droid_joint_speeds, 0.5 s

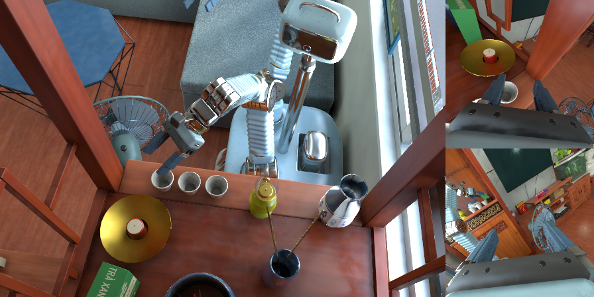R joints -18 -14 -46 97 58 94 101, 378 -316 958, 39 92 -7, 87 -39 -31, 94. L joints 100 -42 23 68 38 77 160, 343 430 1120, 63 56 -53, 66 -75 0, 59. Torso joints 238. Camera 129 848 1966, 6 -49 -87, -99 -14 1

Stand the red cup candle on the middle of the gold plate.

done
